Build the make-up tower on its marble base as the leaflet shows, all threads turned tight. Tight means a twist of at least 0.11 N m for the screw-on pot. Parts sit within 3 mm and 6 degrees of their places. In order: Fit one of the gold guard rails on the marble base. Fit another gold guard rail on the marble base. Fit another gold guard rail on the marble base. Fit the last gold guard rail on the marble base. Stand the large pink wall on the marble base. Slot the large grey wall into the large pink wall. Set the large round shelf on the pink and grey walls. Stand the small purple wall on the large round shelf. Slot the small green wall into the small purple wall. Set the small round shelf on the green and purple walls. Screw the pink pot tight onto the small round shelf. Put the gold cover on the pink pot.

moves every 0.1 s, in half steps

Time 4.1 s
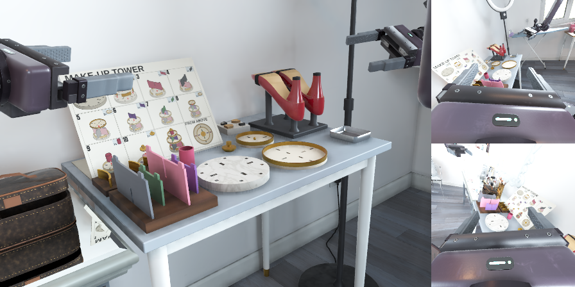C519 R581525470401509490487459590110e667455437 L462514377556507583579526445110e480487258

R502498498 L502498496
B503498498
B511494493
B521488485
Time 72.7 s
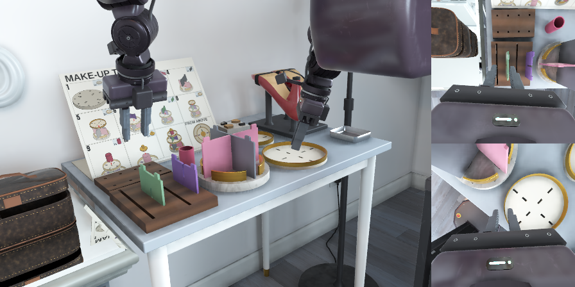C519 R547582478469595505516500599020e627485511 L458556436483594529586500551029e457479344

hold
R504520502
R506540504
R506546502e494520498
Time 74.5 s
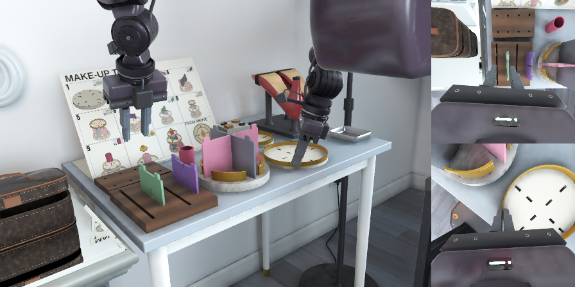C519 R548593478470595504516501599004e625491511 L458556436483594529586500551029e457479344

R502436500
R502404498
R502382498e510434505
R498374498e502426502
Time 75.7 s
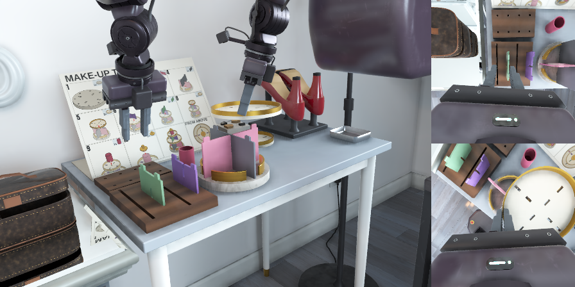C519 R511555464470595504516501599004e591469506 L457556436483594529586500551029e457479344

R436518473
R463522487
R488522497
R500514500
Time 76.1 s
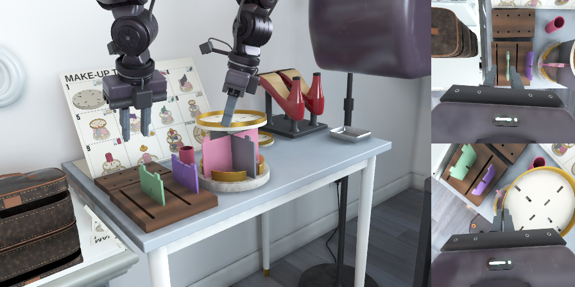C519 R504561461470595504516501599004e582473501 L458556436483594529586500551029e457479345

hold
hold
hold
hold
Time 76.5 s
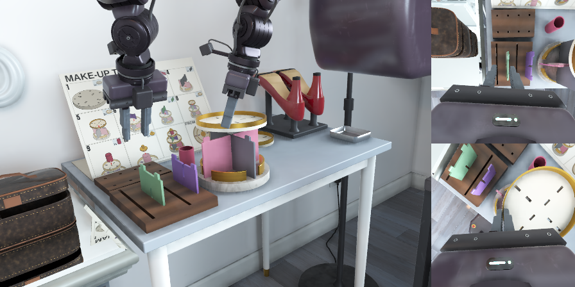C519 R504561461470595504516501599004e582473501 L458556436483594529586500551029e457479344

hold
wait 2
R504498470508498499500
R503500442512496499500
R501502444512496499500
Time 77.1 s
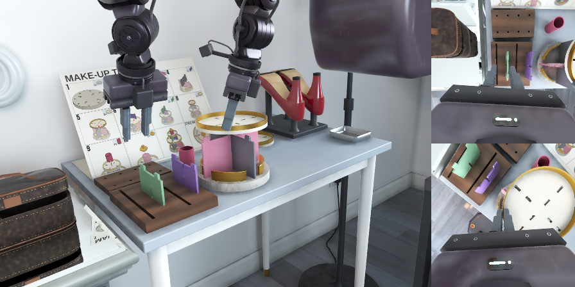C519 R504561456470595508515497599004e576473498 L458556437483594529586500551029e457479344

R501504466508498499500
R503506488
R504508498
R504510502
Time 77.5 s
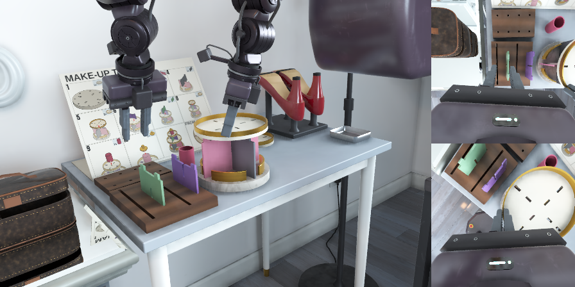C519 R504563451471595510514493599004e572474495 L458556436483594529586500551029e457479345

R504512500
R504512496
R504514498
R502508500
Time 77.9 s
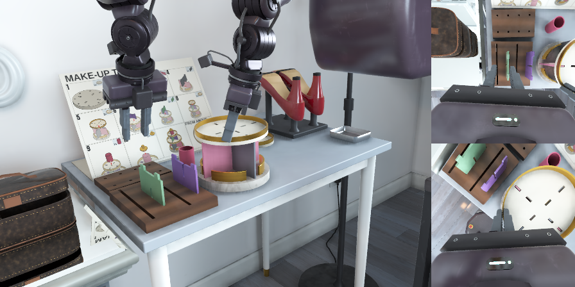C519 R504566451470595510514493599004e572475495 L458556436483594529586500551029e457479345

hold
R504498500
hold
R504500500500500500517
hold
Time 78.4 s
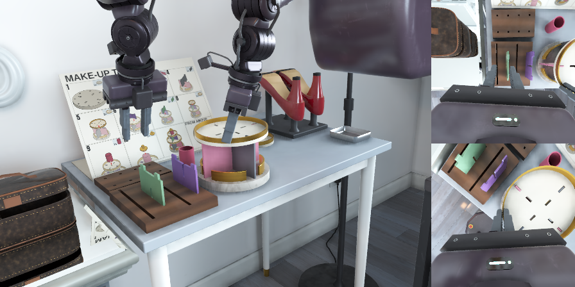C519 R504566451471595510513494599004e572475495 L458556436483594529586500551029e457479345

hold
hold
hold
hold
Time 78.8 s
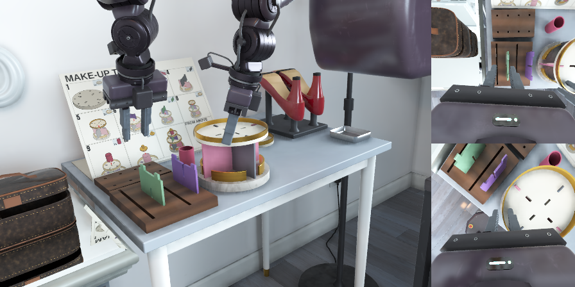C519 R504567451471595510513494599021e572476495 L458556436483594529586500551029e457479345

R502492500
R504468500
R512444505500502502500 L508500501
R540440527500510502500e536460523 L527506512500498500500
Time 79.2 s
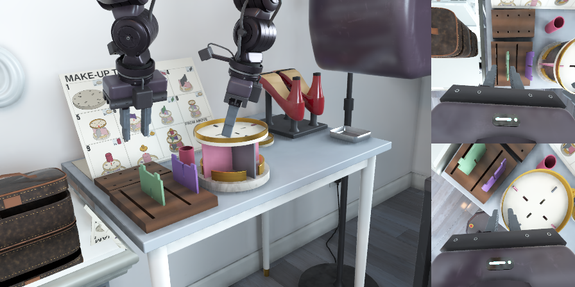C519 R505560452470595510514494599021e574472496 L458556436483594529586500551029e457479345

R570450552500522502500e559444533 L552512526498496500500
R591478568498536502500e573458538 L573520540498492500500
R598504574496546502500e577488539 L584528547498490500500
R600516575496552502500e576484530 L577530543498492500500
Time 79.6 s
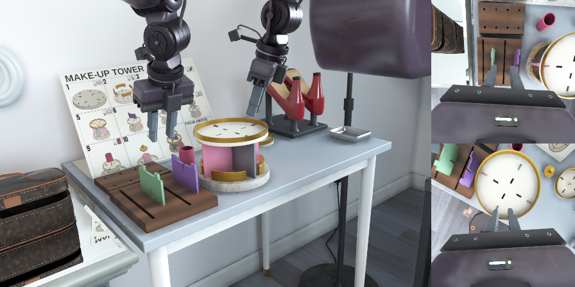C519 R522555465472595516538496592021e589464504 L472561444481594527583500556029e450471365

R600516573498554504500e574480522 L560528531498494498500
R598514570500556504500e580494523 L537524517e497504562
R598516570500556502500e588506523 L518520505
R597516568500550502500e593512518 L508510501
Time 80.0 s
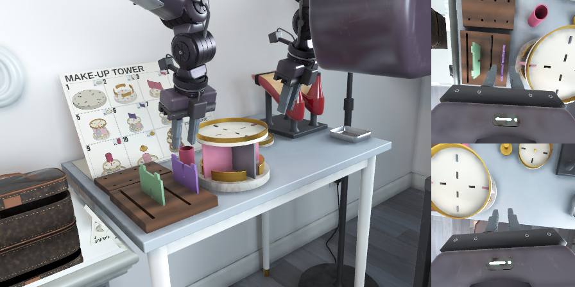C519 R544559482478594525573498568021e608462509 L481567449482595525581500558029e449470381

R593516566500544502500e599512512
R582514557500534502500e588510503 L502498500
R564510546500524502500
R544506532502514502500
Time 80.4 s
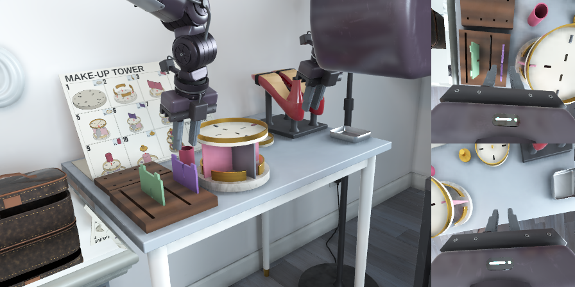C519 R560561493483594530588500548021e628465510 L481567449482595526582500558029e449470381

R527504518502508500500
R513500509
hold
hold
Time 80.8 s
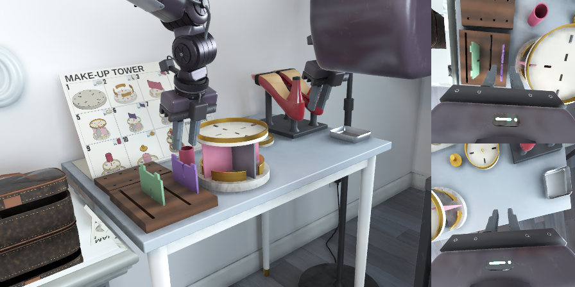C519 R565562497485594531590500544021e633465510 L481567449482595526582500558029e449470381

hold
hold
L500524498
L498548498e498532506
L498556496500498500500e495540508
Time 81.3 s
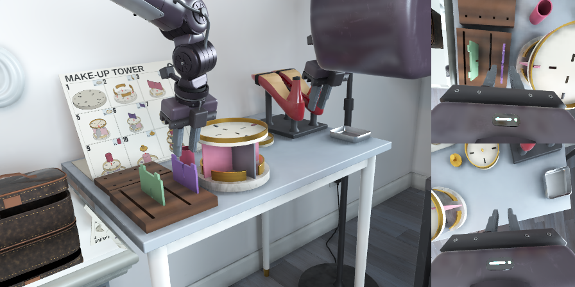C519 R565562497485594531590500544021e632465510 L481572449482595526582500558029e448473382

L500550498
L502540498
L502528498
L502514498
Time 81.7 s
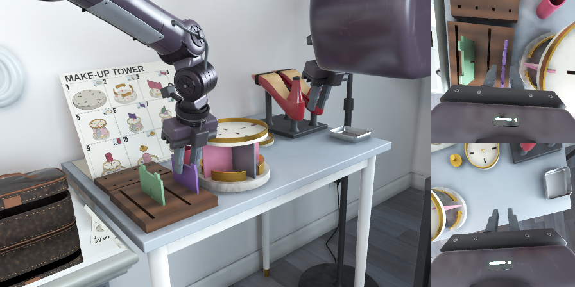C519 R565562497485594531590500544021e632465510 L480582449481595525581500559029e448478383

R502500498
hold
hold
L500498500500500500472
hold
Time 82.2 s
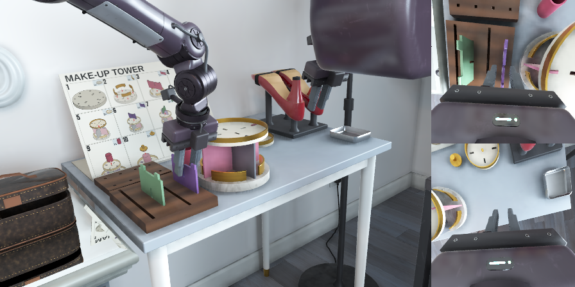C519 R565562497485594531590500544021e632465510 L480582449481595525581500559029e448479383

L502498498
L502498498
hold
hold
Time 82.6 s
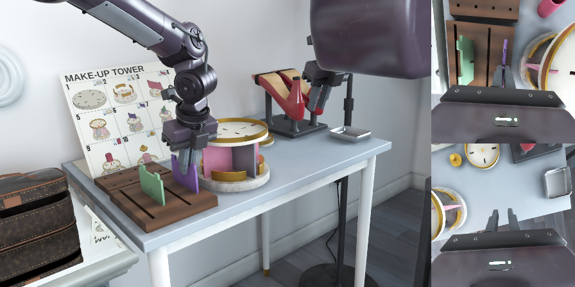C519 R565562497485594531590500544021e632465510 L480582449481595525581500559004e448479383

hold
hold
L502496498
L502476498
L502452500
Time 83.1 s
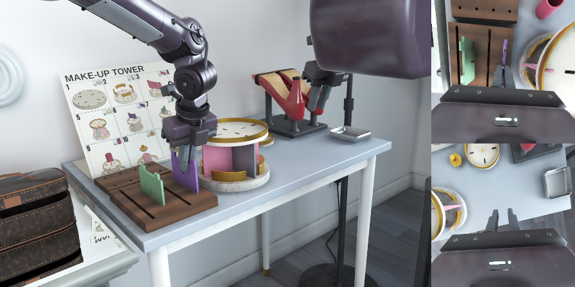C519 R565562497485594531590500544021e632465510 L480579449482595526581500558004e448478383

L502428498
L502408498500504500500
L504394500500522500500e503462462
L508392505500542500500e506466452
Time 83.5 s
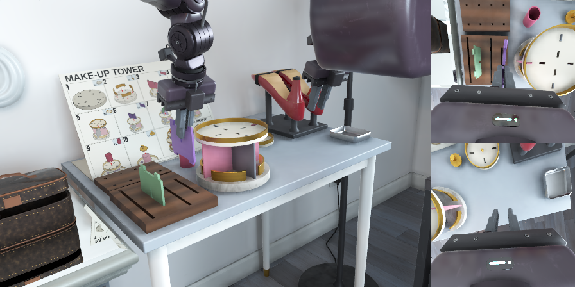C519 R565562497485594531590500544021e632465510 L481561449484595527585500553004e449471376

L519408516500562502500e507474466
L532428525500576502500
L541448536500582500500
L547466542500582498500
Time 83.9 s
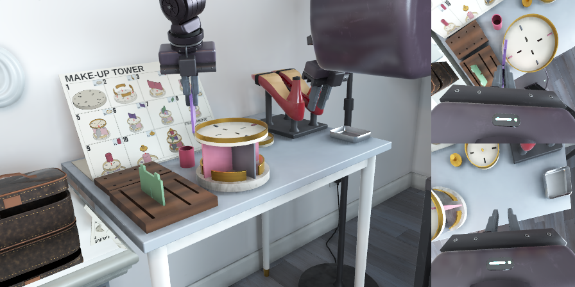C519 R565562497485594531590500544021e632465510 L488544456502595532600500494004e450467371

L552480545500582500500
L554486545500582500500e501476560
L556492547500580500500e504476573
L556500545500574500500e509478581
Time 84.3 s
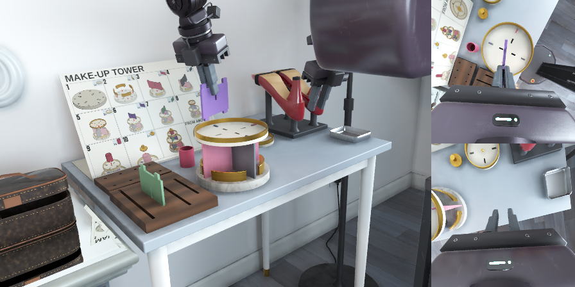C519 R565562497485594531590500544021e632465510 L499542466520595524578500438004e450463383

L549518538500560500500
L536530529502544500500
L519534514502524500500
L506526502
